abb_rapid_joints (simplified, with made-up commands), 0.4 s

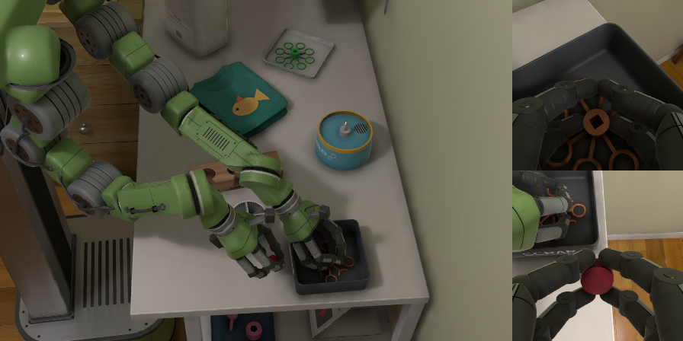R joints 40 -29 80 81 154 122 -161, 471 -441 126, 56 -13 -82, -10 -99 9, 2, tips 19 -9 146, 18 9 146, -18 9 147, -18 -10 146. L joints -51 62 -4 31 153 52 -85, 613 -393 34, 57 -44 -69, -61 -79 0, 0, tips 18 6 146, 18 -7 146, -18 -19 146, -18 18 146. Torso joints 615. Base. Camera 338 -1174 1350, 8 62 -78, 99 -13 1
T_ROB_R: MoveAbsJ [40.2,-29.5,79.7,80.5,153.7,121.6,-161.4], v10, fine, tool0;
T_ROB_R: g_MoveTo 1.8;
T_ROB_R: Set_thumb [18.7,-9.0,145.9];
T_ROB_R: Set_index [18.4,8.8,146.2];
T_ROB_R: Set_middle [-18.4,8.9,146.5];
T_ROB_R: Set_ring [-18.4,-9.9,146.1];
T_ROB_L: MoveAbsJ [-50.9,62.0,-3.5,30.7,152.9,51.8,-84.9], v10, fine, tool0;
T_ROB_L: g_MoveTo 0.0;
T_ROB_L: Set_thumb [18.4,5.9,145.9];
T_ROB_L: Set_index [18.4,-7.2,145.8];
T_ROB_L: Set_middle [-18.4,-18.7,146.4];
T_ROB_L: Set_ring [-18.4,17.5,146.1];
Set_torso [614.6];
Set_base [0.0,0.0,0.0];

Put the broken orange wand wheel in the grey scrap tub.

T_ROB_R: g_MoveTo 2.7;
T_ROB_R: Set_thumb [18.1,-8.6,146.3];
T_ROB_R: Set_index [18.4,8.9,146.7];
T_ROB_R: Set_middle [-18.4,9.2,146.7];
T_ROB_R: Set_ring [-18.4,-10.0,146.1];
T_ROB_L: MoveAbsJ [-50.9,62.1,-3.7,30.5,153.1,51.6,-84.8], v10, fine, tool0;
T_ROB_L: g_MoveTo 0.3;
T_ROB_L: Set_thumb [18.4,3.8,145.0];
T_ROB_L: Set_index [18.4,-3.7,144.2];
T_ROB_L: Set_middle [-18.4,-14.1,144.9];
T_ROB_L: Set_ring [-18.4,13.1,144.8];
